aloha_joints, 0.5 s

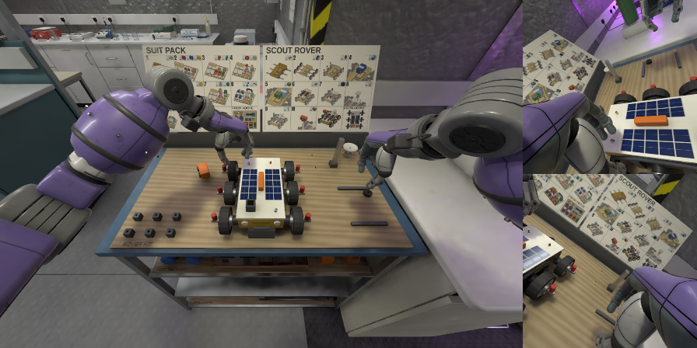R joints 67 58 -27 132 53 -97 48, 458 -230 1030, 0 0 -100, 100 2 0, 19, tips 15 24 124, 16 71 125, 7 44 74, -10 40 66. L joints 84 30 -43 94 69 -81 -9, 558 68 1000, -2 -2 -100, -56 83 0, 42, tips 15 -18 124, 24 -75 126, 6 -75 125, -10 -40 66. Torso joints 436. Base. Head 0 45. Camera 166 0 1322, 71 0 -70, 0 -100 0
[1.463, 0.527, -0.757, 1.633, 1.212, -1.422, -0.162, 0.43, 0.015, -0.018, 0.124, 0.024, -0.075, 0.126, 0.006, -0.075, 0.125, -0.010, -0.040, 0.066, 1.176, 1.006, -0.477, 2.309, 0.926, -1.697, 0.843, 0.19, 0.015, 0.024, 0.124, 0.016, 0.071, 0.125, 0.007, 0.044, 0.074, -0.010, 0.040, 0.066, 0.436, 0.000, 0.000, 0.000, 0.001, 0.780]

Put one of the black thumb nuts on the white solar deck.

[1.589, 0.314, -0.818, 1.250, 0.930, -1.315, 0.057, 0.43, 0.015, -0.018, 0.124, 0.024, -0.075, 0.125, 0.006, -0.075, 0.125, -0.010, -0.040, 0.066, 1.176, 1.007, -0.476, 2.309, 0.927, -1.696, 0.843, 0.19, 0.015, 0.024, 0.124, 0.016, 0.071, 0.125, 0.007, 0.044, 0.074, -0.010, 0.040, 0.066, 0.436, 0.000, 0.000, 0.000, 0.002, 0.780]
